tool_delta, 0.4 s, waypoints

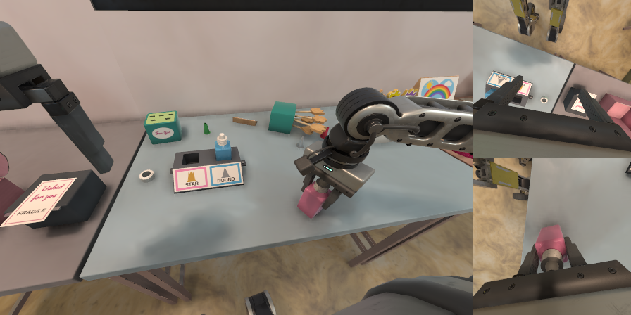R 190 318 219, 0 100 0, -59 0 81, 46. L -212 124 115, 0 100 0, -96 0 -28, 110. Base. Head -16 42. Camera 378, 0 67 74, 100 0 0

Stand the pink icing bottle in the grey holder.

R505504486500500501495 B500500500
